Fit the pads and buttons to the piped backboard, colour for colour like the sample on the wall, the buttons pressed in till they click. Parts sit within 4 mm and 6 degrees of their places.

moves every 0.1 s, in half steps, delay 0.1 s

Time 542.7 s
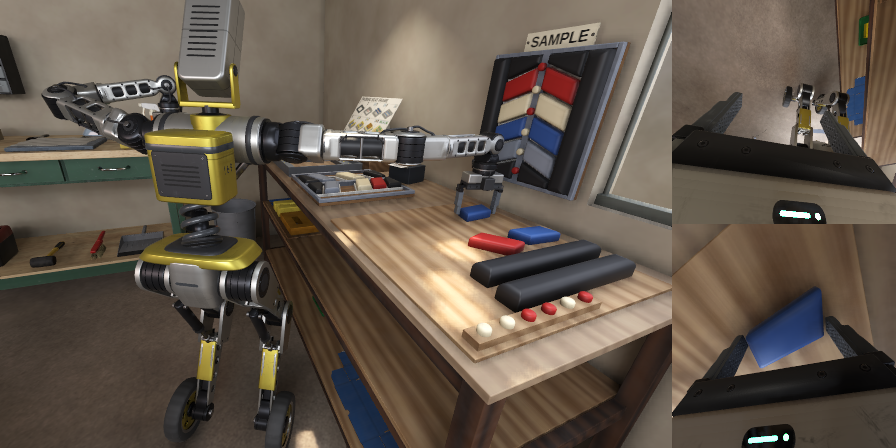C522 R614581486500600500599500512110e548527458 L354550544500600500599500486110e295509504

hold
R500500500502500500460
R500500500500500500460
R500500500500500500460
R500500502500500500490
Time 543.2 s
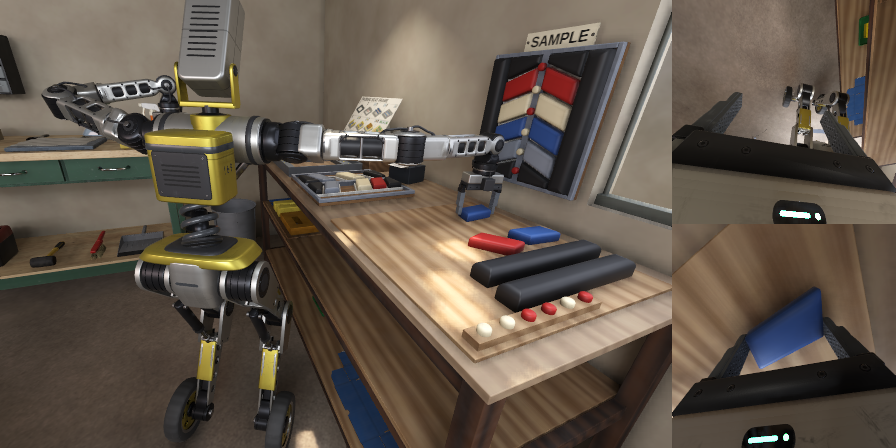C522 R614581486500600500599500512099e547527458 L354550544500600500599500486110e295509504

R500488500500500500490
R500468500500500500490
R488450503500502500500
R467440512500508500500
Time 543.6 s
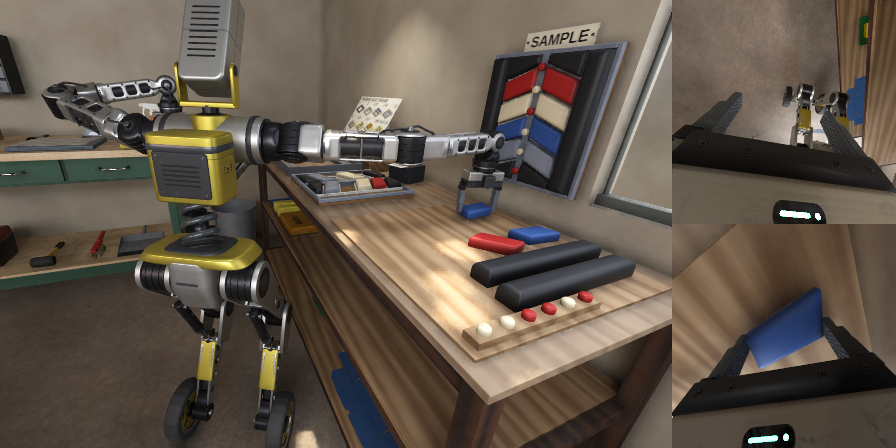C522 R614577487500600500599500511099e547526457 L354550544500600500599500486110e295509504

R445446521500514498500e492480439
R422468531500520498500e486482433
R406490536500526500500
R401498540500528502500
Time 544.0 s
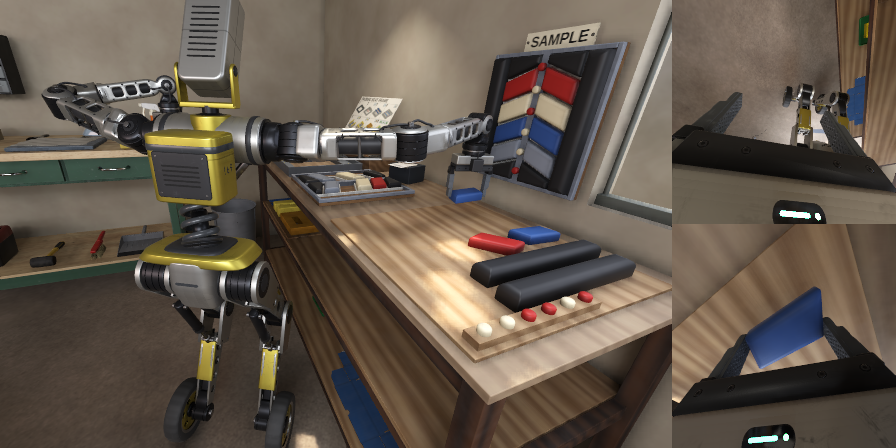C522 R600568492502600500600498499099e545522443 L354550544500600500599500486110e295510504

R401500544500528502500
R403500550500528500500
R405500552500528500500
R405500554500526500500
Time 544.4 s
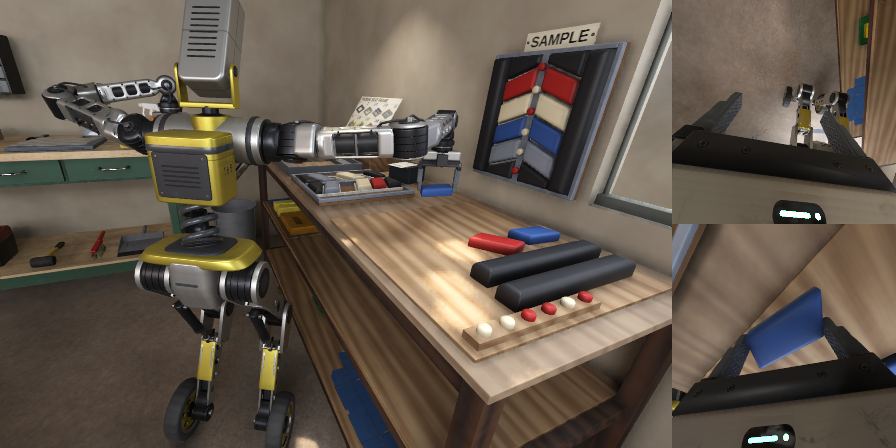C522 R579567502503600499598497478099e543520439 L354550544500600500599500486110e295509504

R406500556500526500500e509514521
R410500559500528500500
R412500561500528500500
R412502563500528500500
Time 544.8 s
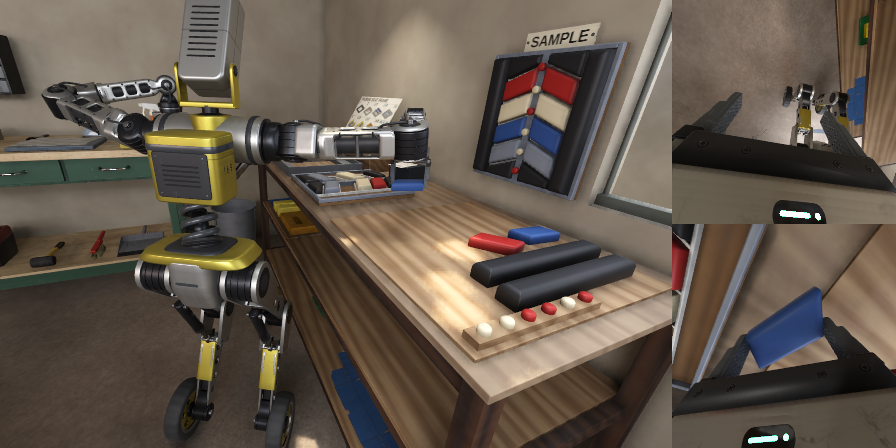C522 R557567516504600498590496457099e545522446 L354550544500600500599500486110e295509504

R414500565500528500500
R418498569500528500500
R420500571500528500500
R422500571498528500500
